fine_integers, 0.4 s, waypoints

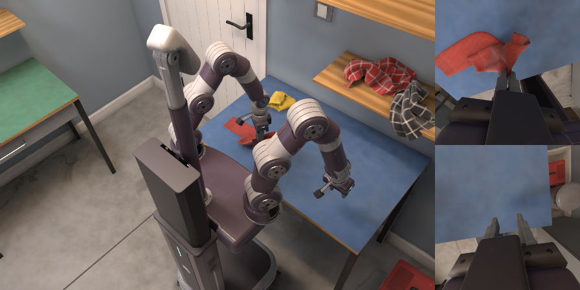R 328 -324 912, 31 -1 -95, -1 -100 0, 40. L 354 79 890, 0 0 -100, -55 -84 0, 8. Base. Camera -427 -601 2066, 41 51 -76, 71 -70 -9
32796,-32431,91231,30995,-130,4858,3976,35410,7901,88983,30083,-9002,-19,776,0,0,0

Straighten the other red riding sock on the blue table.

32788,-32456,91233,30996,-128,4868,3976,35273,7410,88541,30044,-9131,-39,781,-4,1,2
